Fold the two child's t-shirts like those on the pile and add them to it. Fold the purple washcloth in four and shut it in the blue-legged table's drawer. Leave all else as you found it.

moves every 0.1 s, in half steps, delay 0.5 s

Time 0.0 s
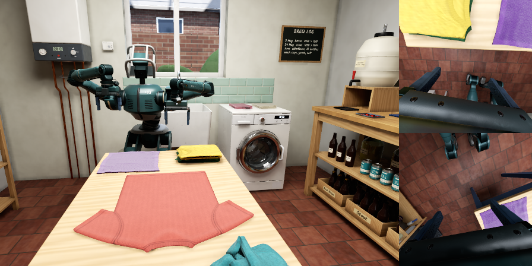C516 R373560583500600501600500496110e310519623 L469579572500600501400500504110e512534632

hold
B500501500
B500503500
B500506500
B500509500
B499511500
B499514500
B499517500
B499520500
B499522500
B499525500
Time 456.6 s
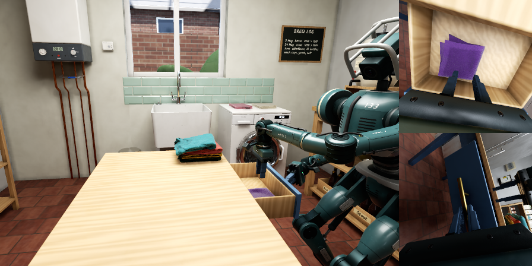C516 R600634502424527441469405496011e707611571 L568615486499600503485497599034e611563422

L507476480504500500500
L505478481505500501500
L505484485504500500500
L505488488
L503492494
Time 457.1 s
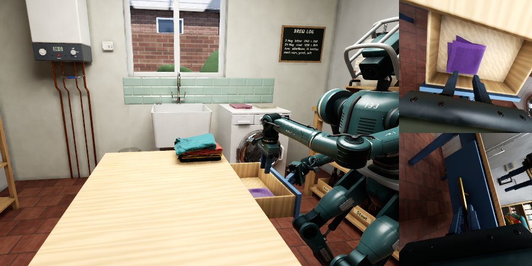C516 R600634502424527441469405496011e707611571 L569607480498600509485491598034e612562414

L501496497501500502500
hold
L502500499500500500500
L500502500499500498497
L495506496496500500500
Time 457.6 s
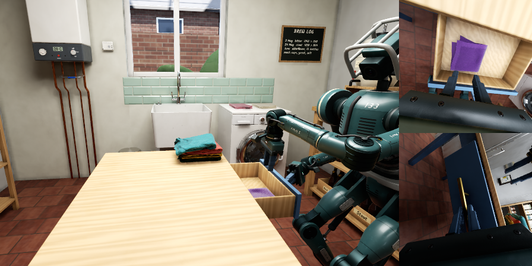C516 R600634502424527441469405496011e707611571 L571602476498599513485487598034e614561408

L491512492492500502496
L489520488489500502500
L488524486487500501494
L484530484485500502500
L483532482483500503494
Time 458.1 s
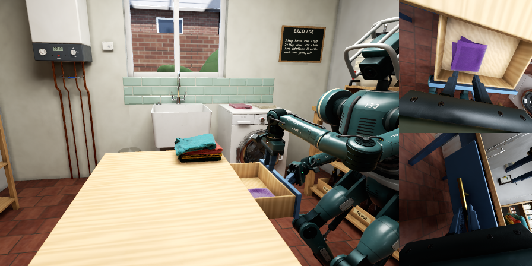C516 R600634502424527441469405496011e707611571 L571602475498599513485487598031e614561408

L483538482480500502500
L484540484479500503494
L486546483479500503500
L487548482479500503500
L490550483480498505500e498506520
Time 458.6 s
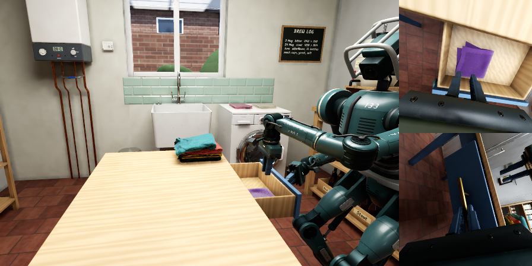C516 R600634502424527441469405496011e707611571 L567609471497600502485498599017e613562411

L494552485481500504492
L494552485483500503500
L496552489483500503500
L498546492486500504500
L500542496489500504500
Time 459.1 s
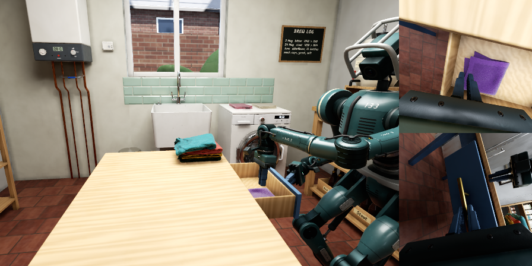C516 R600634502424527441469405496011e707611571 L563621466495598482485517597008e612564418

L500534496
L499528498
L500522500500500500500
L500514500
L502508499
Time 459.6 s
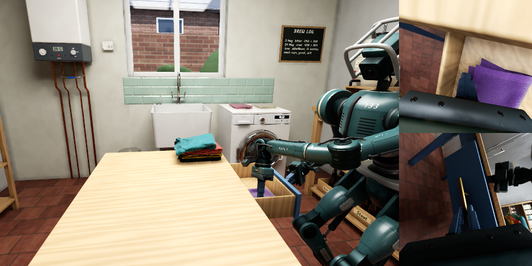C516 R600634502424527441469405496011e707611571 L562635463492594468484531594000e612569424

hold
hold
hold
hold
hold
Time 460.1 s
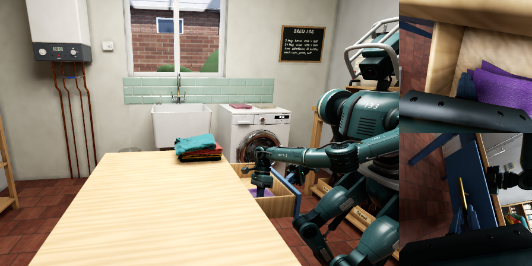C516 R600634502424527441469405496011e707611571 L562641462492594466484532593000e613572425

L498498501
hold
hold
hold
L501502502
L501504502
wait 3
L500502500
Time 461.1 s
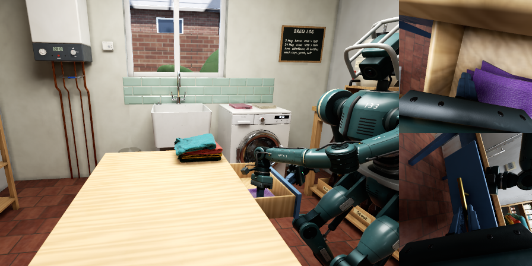C516 R600634502424527441469405496011e707611571 L562641462492594466484532593000e613572425

L500504500
L500504500
hold
hold
hold
L501502502
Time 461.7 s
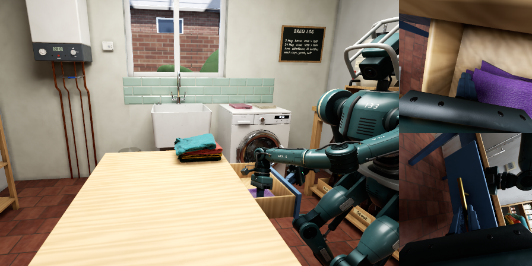C516 R600634502424527441469405496011e707611571 L562642463492594466484532593000e613572426

L501504502
L502504499
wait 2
L500500500
hold
L500502500
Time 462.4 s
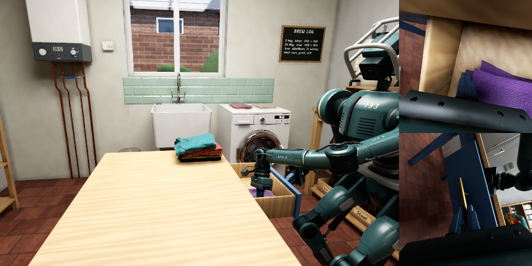C516 R600634502424527441469405496011e707611571 L562643463492594466484532593000e613573426

L500504500
R505496504
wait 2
L498504501
L494504501499500503500
L492502502
L492502502500500504500
L489504502499502505500
L488502503499502505500
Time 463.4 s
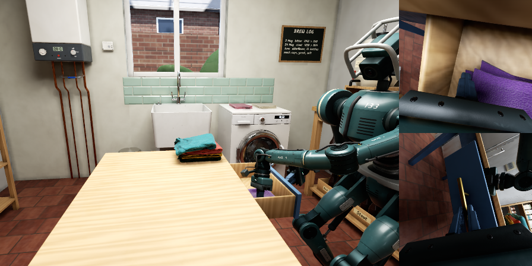C516 R600634502424527441469405496011e707611571 L562643463492594466484532593000e613573426

L488502503499500505500
L488504503499500505500
L488504503500502504500
L489504502500502504500
L491502501
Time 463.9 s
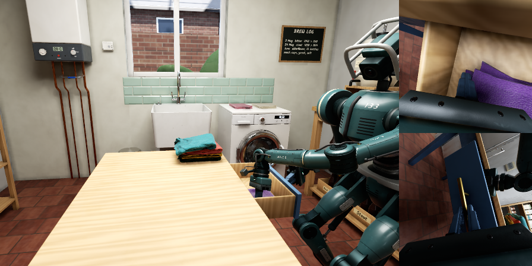C516 R600634502424527441469405496011e707611571 L559643463489593465483533593000e613573428

L494502501499500503500
hold
hold
L500498500503500501500
L502492499
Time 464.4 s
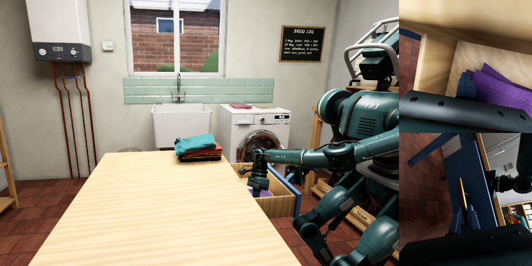C516 R600634502424527441469405496011e707611571 L556643464485592465483532593000e613573429

L502484499503500501500
L502478499504500500510e495482484
L504474500506500499506
L507468500508500498509
L511462503511502496500
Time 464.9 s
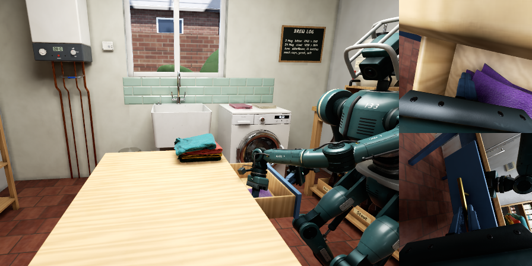C516 R600634502424527441469405496011e707611571 L556643464484593466482531593000e613572429

L513458502513500495509
L518452503514500496500
L521448504514500496506
L523448503513500495500
L524450505513500495508
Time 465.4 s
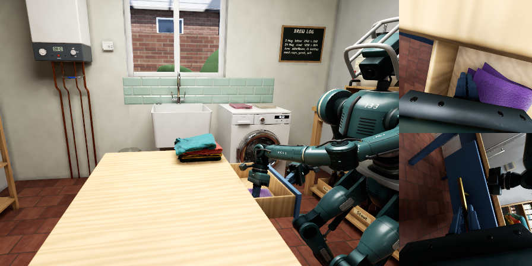C516 R600634502424527441469405496011e707611571 L557637464485594470483527595004e612569424

L524450505515502494500
L523450503517502493508
L523454503515500494500
L521456504515500494507e505486476
L521460504513500495500e504484479
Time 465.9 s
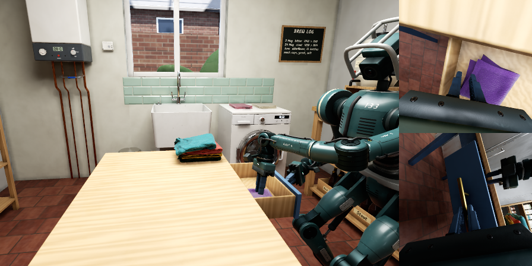C516 R600634502424527441469405496011e707611571 L562623465489598484484515598023e613564413

L518464503512500493505
L518468503510500494500
L515472503509500495504
L513476502510500497500
L512480500507500496500
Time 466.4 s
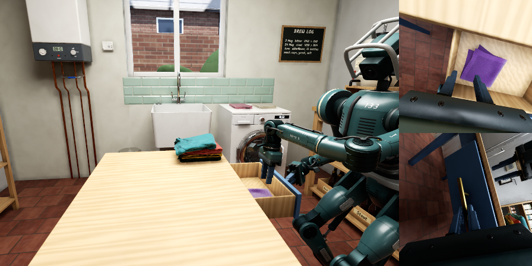C516 R600634502424527441469405496011e707611571 L567610466494600498485501599042e615561406

L507488500503500498500
hold
hold
hold
R500496504 L504496495500500500503
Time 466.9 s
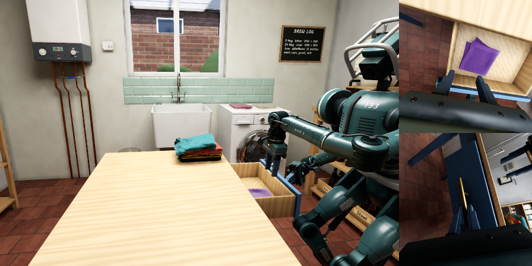C516 R600634502424527441469405496011e707611571 L571603466498600507485492599051e616560402

R495496503 L510490490500500500507
R487496501 L513484483
R478496501 L512484481500500500505
R468496500 L514482480
R461496497 L519480477500500500506
R455496498 L522480474
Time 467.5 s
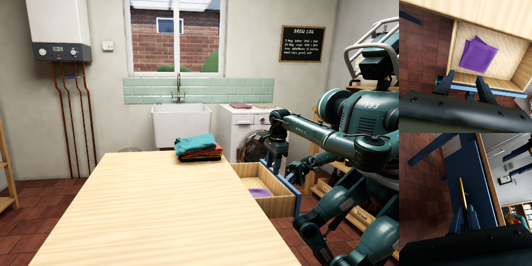C516 R600634502424527441469405496011e707611571 L573601466499600508485492598056e616559401

R451496496 L522480471499500498507
R447496496 L524478470
R444496495 L529478470500500500507
R441496495 L531480466
R441496495 L531482466500500500505
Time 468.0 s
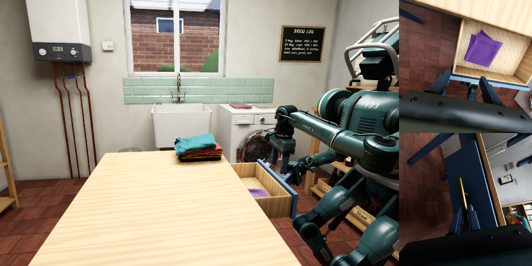C516 R595634501425528441469405496011e703614569 L577597461498600508485491598069e619558396

R440496496 L534482467
R439496494 L536484466499500498505e527484463
R439496494 L536484466e531478461
R440496496 L537484467499500498505e534472459
R440498496 L538486466e533480465
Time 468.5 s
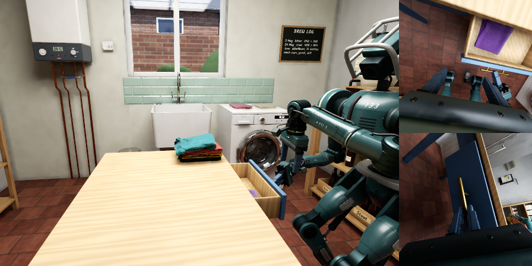C516 R582634499425528440468405496011e690620564 L585590452498600508485492598087e625556386

R441498495 L538488469502500499504e533490469
R444498495 L536488470502500499500
R446498494 L534488471500500500504
R449498495 L533492474
R449498495 L533492477
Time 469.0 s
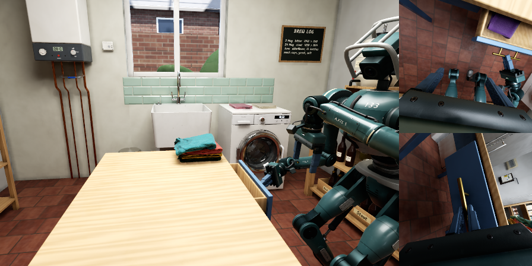C516 R567634497425527440468405496011e676624561 L595586443498600508485492599098e633551376

R454498497 L529494479
R457498497 L526496481499500498505
R461498497 L522496483
R464498498 L518496487
R468498497 L509498492
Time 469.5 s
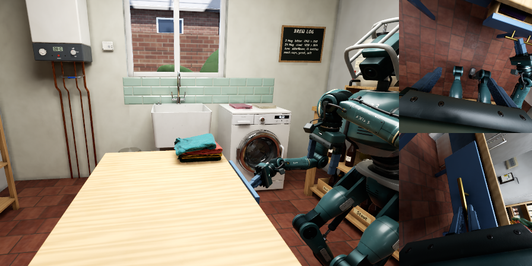C516 R555634495425527440469405496011e664624559 L604583435498600508485492599106e642550369

R471498498
R474498499
R477498500503502501500
R479498500
R482498501
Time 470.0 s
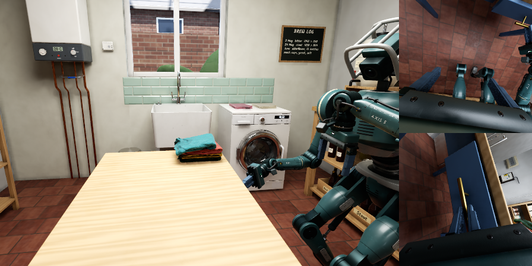C516 R546634494425527440469405496011e655623558 L611582431498600508485492599110e648549365

R486498499
R487498501
R487498501
R484498500
R482498501
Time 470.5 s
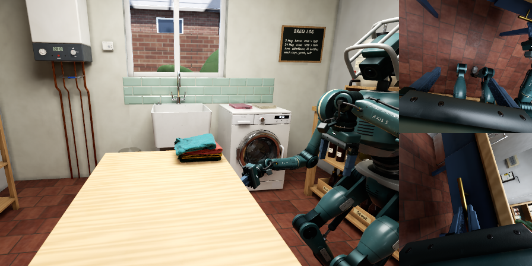C516 R541634493425527440469405496011e651622557 L611582431499600508485492599110e648549365

hold
hold
hold
hold
L495504499
hold
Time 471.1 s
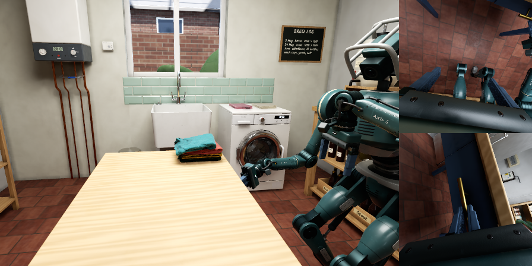C516 R540634493425528440468405496011e650622557 L611581431499600508485492599110e648549365

L497502499
hold
hold
R488498500502502503510
R494498501502502503519
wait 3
R503502501500500500504
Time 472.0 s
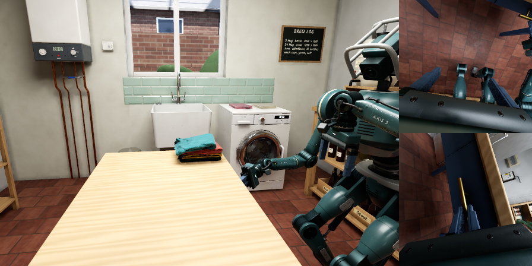C516 R540634493425528440468405496011e650622557 L610582431499600508485492599110e648550365

R504500502
R507498505
R513496511
R520494514500500500507
R517494513
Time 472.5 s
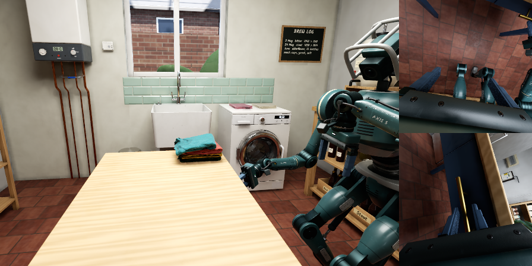C516 R539634493424527441469405496033e650622556 L610582431499600508485492599110e648550365

R514494513500500500508
R517494513e520502502
R521492516500500500510e525502504
R526492517e528500512
R529490522500500500514e528500521
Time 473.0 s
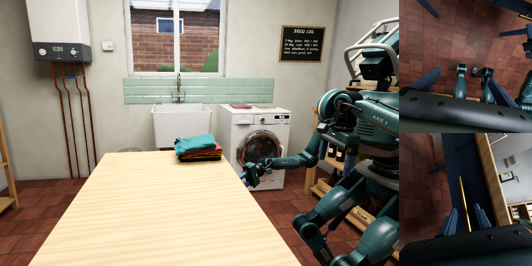C516 R542633495424527441470405496041e653623558 L610582431499600508485492599110e648550365

R534490522e532500523
R536488523500500500517
R537488525
R537488525500500500515
R538488522
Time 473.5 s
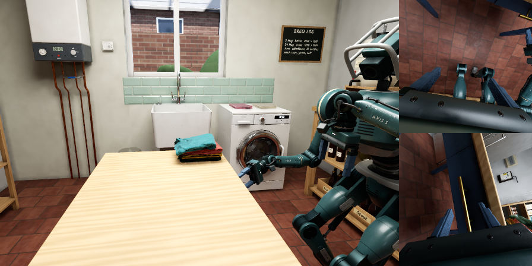C516 R548631500424527441470405496063e660623562 L610582431499600508485492599110e648549365

R537488520500500500511
R534490519
R533492518500500500506
R527494514
R520496511
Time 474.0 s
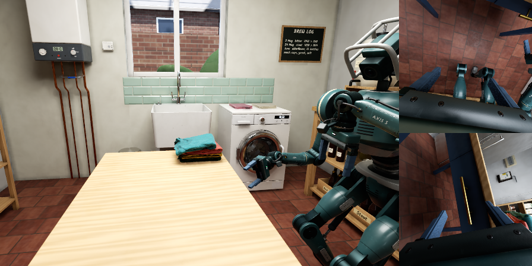C516 R558628507424527441469405495095e670622568 L610582431499600508485492599110e648550365

R512498505
hold
hold
hold
hold
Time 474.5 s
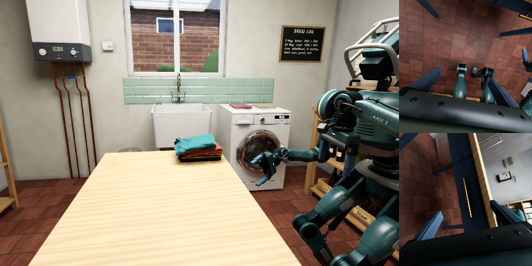C516 R567625511424527441469405495110e678620573 L610582431499600508485492599110e648550365

hold
hold
hold
hold
hold
